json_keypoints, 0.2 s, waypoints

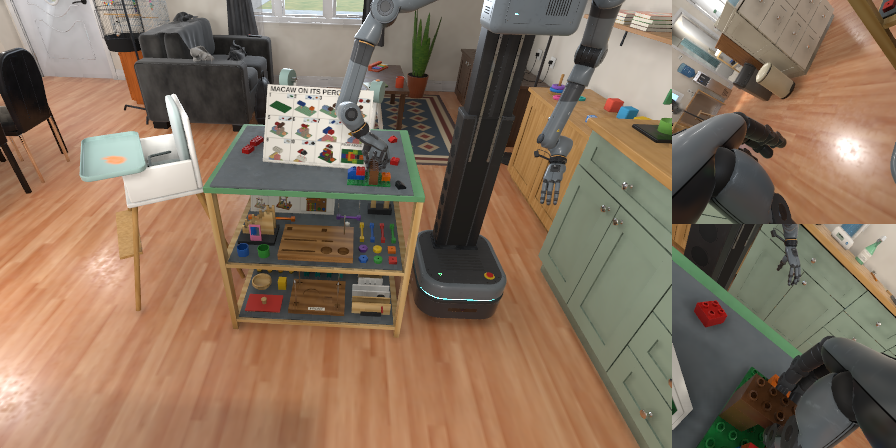R 239 -489 870, 3 -1 -100, 3 100 -1, 25, tips 16 24 124, 25 66 124, 6 66 124, -14 43 57. L 111 262 686, 20 14 -97, -85 52 -10, 96, tips 17 13 122, 29 -106 123, 6 -107 125, -18 -107 121. Base. Camera 1517 -606 1520, -81 -1 -59, -3 100 2
{"right": {"points": [235.5, -488.0, 990.4, 238.8, -511.7, 870.6, 240.0, -466.5, 870.3], "thumb": [16.3, 24.1, 123.5], "index": [25.2, 65.8, 124.1], "middle": [5.6, 65.7, 123.9], "ring": [-13.6, 43.0, 56.7]}, "left": {"points": [86.9, 245.4, 802.0, 61.4, 292.5, 679.9, 159.7, 231.9, 691.2], "thumb": [16.9, 12.7, 121.9], "index": [29.1, -106.0, 123.5], "middle": [5.6, -107.0, 124.6], "ring": [-18.0, -107.0, 121.0]}, "base": [0.0, 0.0, 0.000]}

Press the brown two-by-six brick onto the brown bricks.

{"right": {"points": [238.0, -489.6, 987.9, 238.6, -505.7, 868.0, 239.1, -475.3, 867.8], "thumb": [20.5, 56.0, 112.5], "index": [24.3, 50.6, 119.6], "middle": [5.6, 50.9, 118.3], "ring": [-13.4, 42.6, 56.7]}, "left": {"points": [88.3, 243.8, 802.8, 62.5, 291.2, 680.9, 160.9, 230.6, 691.7], "middle": [5.6, -106.9, 124.6]}}
